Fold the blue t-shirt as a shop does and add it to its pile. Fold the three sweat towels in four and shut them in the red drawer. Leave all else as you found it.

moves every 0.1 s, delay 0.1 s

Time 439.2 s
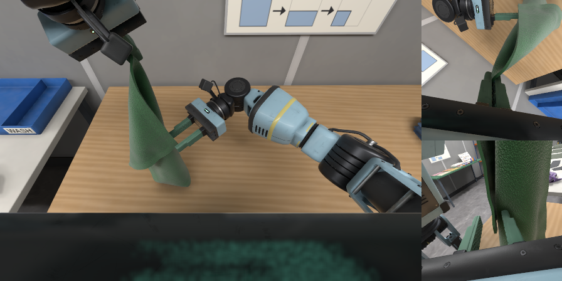C552 R476600326422523441440500580035e572586302 L466549337511581557412534468003e386504282 E500552

R500491497
R500491497
R500491497
R500491497
R500491497
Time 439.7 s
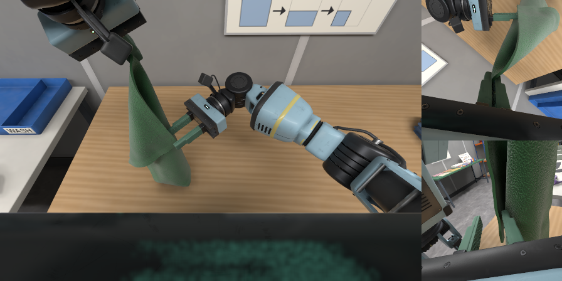C552 R476595324422523442440500580035e574585302 L466549337511581557412534468003e386504282 E500552

R500491497
R500492498
R500495498
hold
R500500500
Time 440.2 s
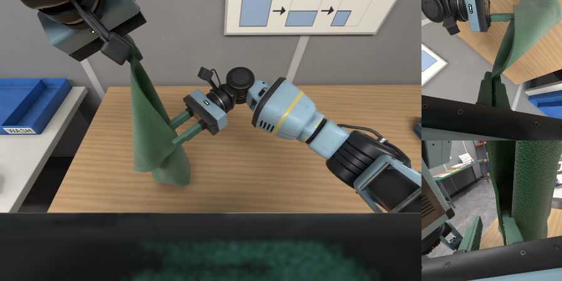C552 R476592323422523442440500580035e575584302 L466549337511581557412534468003e386504282 E500552

hold
hold
hold
hold
hold
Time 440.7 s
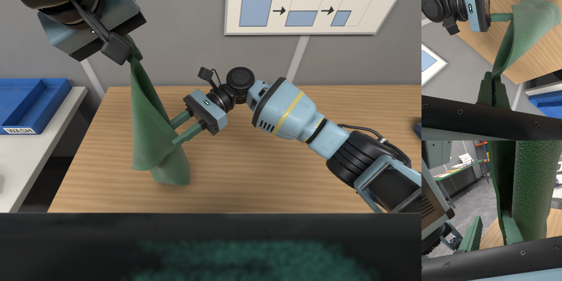C552 R476592323422523442440500580035e575584302 L466549337511581557412534468003e386504282 E500552

hold
hold
hold
hold
hold
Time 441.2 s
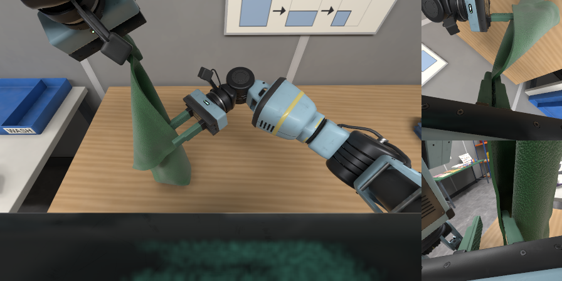C552 R476592323422523442440500580035e575584302 L466549337511581557412534468003e386504282 E500552

hold
hold
hold
hold
hold
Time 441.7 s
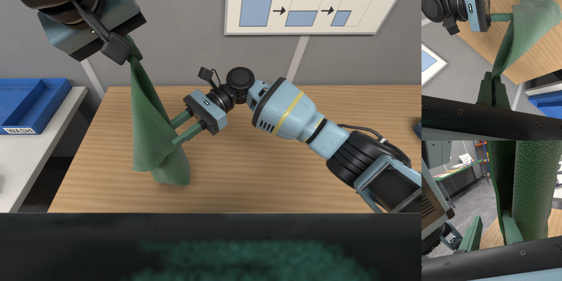C552 R476592323422523442440500580035e575584302 L466549337511581557412534468003e386504282 E500552

hold
hold
hold
hold
hold
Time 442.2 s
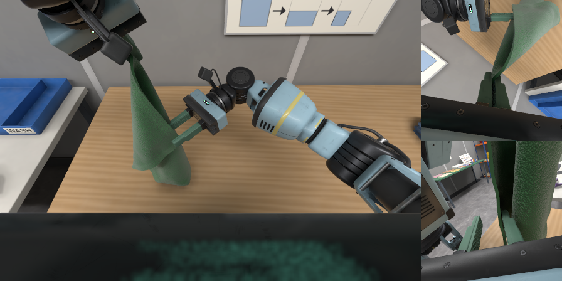C552 R476592323422523442440500580035e575584302 L466549337511581557412534468003e386504282 E500552

hold
hold
hold
hold
hold
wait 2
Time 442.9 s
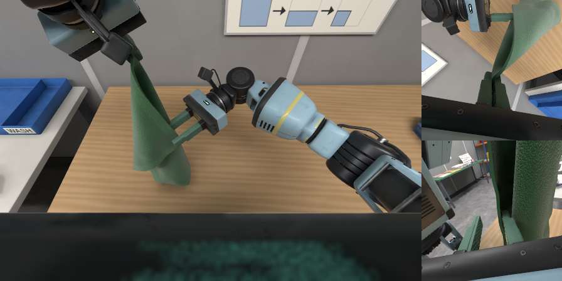C552 R476592323422523442440500580035e575584302 L466549337511581557412534468003e386504282 E500552

hold
hold
hold
hold
hold
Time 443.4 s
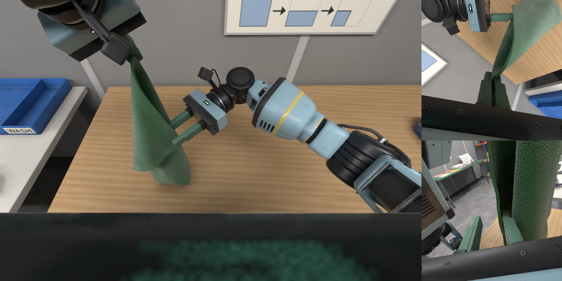C552 R476592323422523442440500580035e575584302 L466549337511581557412534468003e386504282 E500552

R501503501
R501507502
R501509502
R500509502
R501509502e499500500
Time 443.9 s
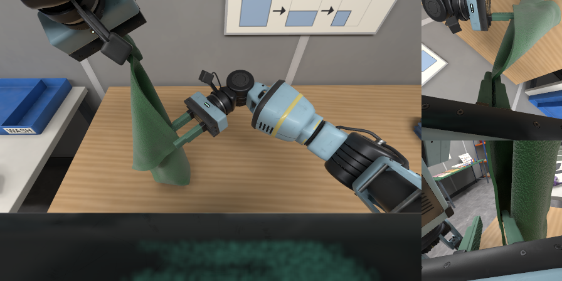C552 R476595324422523442440500580035e574585302 L466549337511581557412534468003e386504282 E500552

R501509502
R501508503
R501509502
R501509502
R501508502
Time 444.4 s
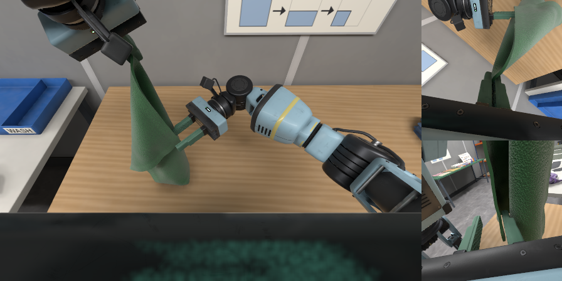C552 R477600325422523441440500580035e573586301 L466549337511581557412534468003e386504282 E500552

R500505501
R500502500
hold
hold
hold
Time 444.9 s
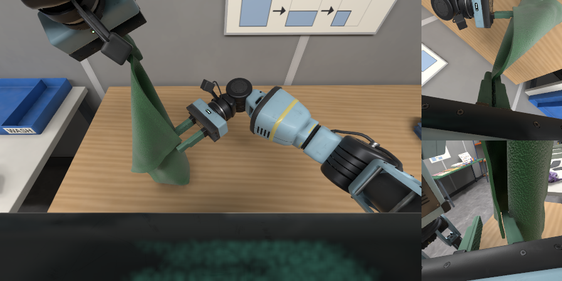C552 R477602325422523442440500580035e573587301 L466549337511581557412534468003e386504282 E500552

hold
R500500500500500500491
R499500501
R499500502500500500484
R499499503
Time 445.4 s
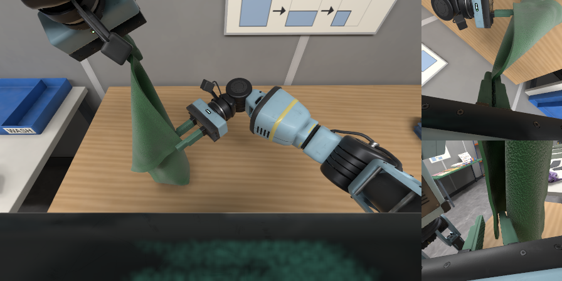C552 R477602326422523441440500580017e572587301 L466549337511581557412534468003e386504282 E500552

R498499503500500500493
hold
R499500502500500500491
R499500502
R498499502
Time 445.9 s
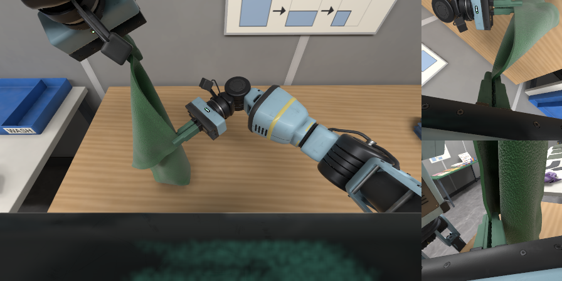C552 R476601327422523441440500580003e570586302 L466549337511581557412534468003e386504282 E500552

hold
hold
hold
hold
hold
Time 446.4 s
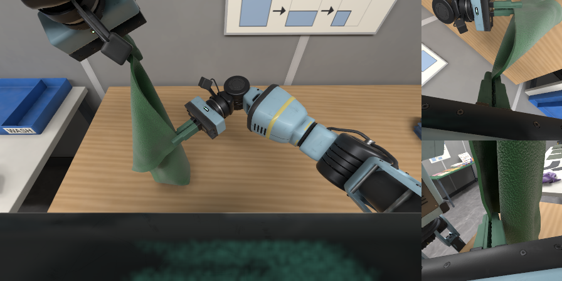C552 R476601327422523441440500580003e570586302 L466549337511581557412534468003e386504282 E500552

hold
hold
hold
hold
hold
hold
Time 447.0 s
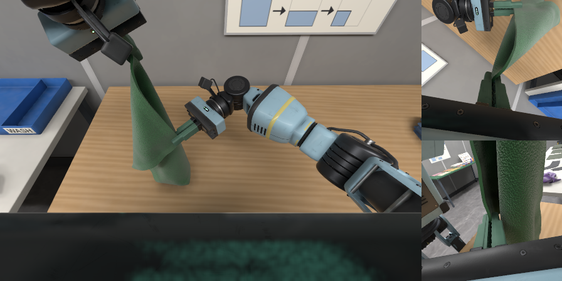C552 R476601327422523441440500580003e570586302 L466549337511581557412534468003e386504282 E500552

hold
hold
R503498500501502499500 L499499500500497500500
R506496500502505497500 L498499500500494500500
R509493500503508496500 L497499499499490500500
